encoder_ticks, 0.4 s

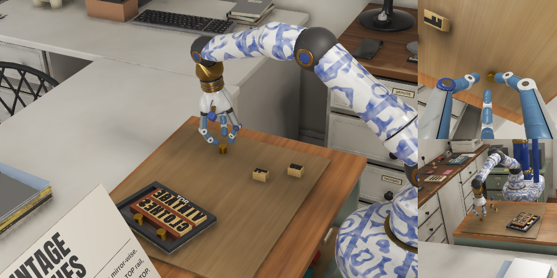R joints 9 50 -2 62 -3 75 -3, 615 -114 64, -13 -5 -99, 99 -11 -13, 32, tips 0 -24 147, 20 12 147, -21 12 147. Torso joints 508. Base. Camera -111 1139 988, 44 -72 -54, -87 -50 -5
2148,2621,2026,2748,2015,2903,2015,32,0,-24,147,20,12,147,-21,12,147,508,0,0,2048

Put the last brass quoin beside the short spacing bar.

2153,2623,2026,2745,2010,2900,1998,32,0,-24,147,20,12,146,-21,12,146,508,0,0,2048
